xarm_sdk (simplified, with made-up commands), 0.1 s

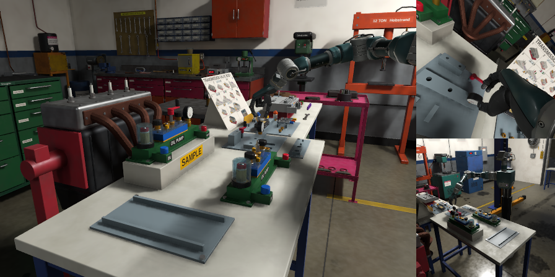R 551 -456 115, -1 0 -100, 95 -31 -1, 30, tips 15 24 125, 24 69 125, 6 69 126, -10 40 66, -21 39 60. Base. Camera 578 869 392, 15 -95 -28, -99 -15 -1
arm.set_servo_cartesian([550.8, -456.5, 114.6, -179.5, 0.2, 72.0])
arm.set_gripper_position(264)
arm.move_thumb(14.8, 24.2, 124.7)
arm.move_index(23.7, 68.9, 125.1)
arm.move_middle(6.4, 69.1, 125.6)
arm.move_ring(-9.9, 40.1, 66.3)
arm.move_little(-21.3, 39.1, 59.8)
base.move(0.0, 0.0, 0.0)

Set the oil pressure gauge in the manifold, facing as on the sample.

arm.set_servo_cartesian([551.9, -456.6, 110.8, -179.6, 0.1, 73.4])
arm.set_gripper_position(263)
arm.move_thumb(14.7, 24.2, 124.7)
arm.move_index(23.6, 69.0, 125.9)
arm.move_middle(6.3, 69.3, 125.6)
arm.move_ring(-10.0, 39.5, 65.9)
arm.move_little(-20.6, 38.7, 59.4)
